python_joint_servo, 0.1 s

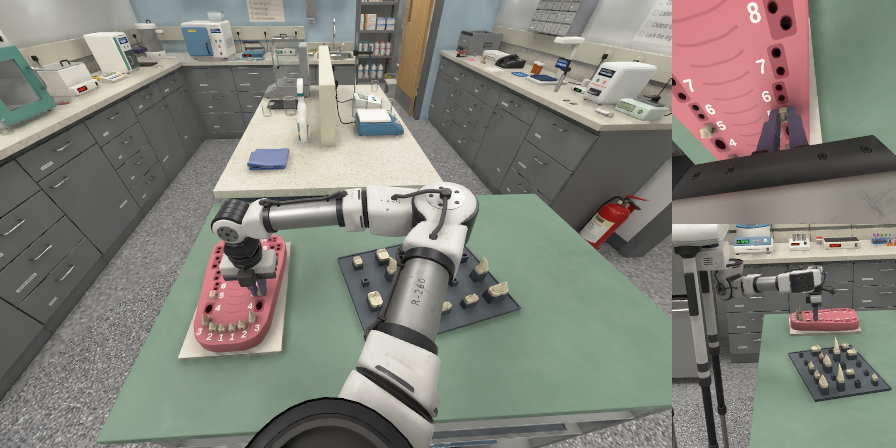R joints 37 100 -95 121 96 -81 83, 619 161 70, 0 0 -100, 0 -100 0, 12. Torso joints 669. Base. Head -3 42. Camera 253 -5 608, 74 -5 -67, -6 -100 0
arm.servo_j([0.650, 1.747, -1.661, 2.120, 1.679, -1.407, 1.452])
arm.gripper.move(0.012)
torso.move(0.669)
base.move(0.000, 0.000, 0.000)
head.move(-0.061, 0.733)

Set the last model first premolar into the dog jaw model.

arm.servo_j([0.649, 1.745, -1.665, 2.120, 1.675, -1.405, 1.453])
arm.gripper.move(0.027)
head.move(-0.060, 0.733)
